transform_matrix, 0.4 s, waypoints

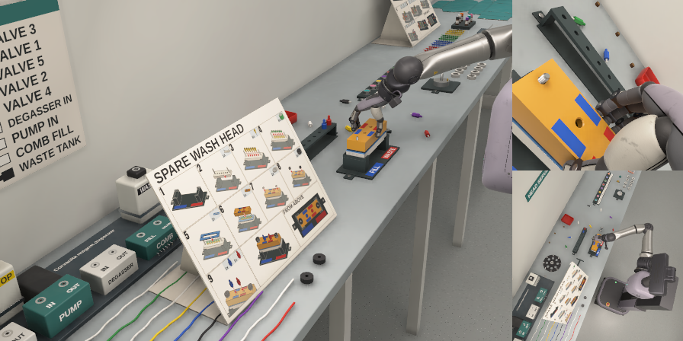R 476 -257 84, 0 -1 -100, 100 3 0, 44, tips 12 10 104, 18 67 105, 4 67 105, -11 67 102. Base. Camera -52 1092 711, 49 -75 -45, -85 -53 -5
matrix: -0.026 1.000 -0.002 0.476 1.000 0.026 -0.014 -0.257 -0.014 -0.003 -1.000 0.084; gripper: 0.044; thumb: 0.012 0.010 0.104; index: 0.018 0.067 0.105; middle: 0.004 0.067 0.105; ring: -0.011 0.067 0.102
base: 0.000 0.000 0.000

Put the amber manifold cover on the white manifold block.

matrix: -0.027 1.000 -0.002 0.476 1.000 0.027 -0.014 -0.257 -0.014 -0.002 -1.000 0.080; gripper: 0.048; thumb: 0.012 0.007 0.105; index: 0.018 0.069 0.105; middle: 0.004 0.069 0.105; ring: -0.011 0.069 0.102
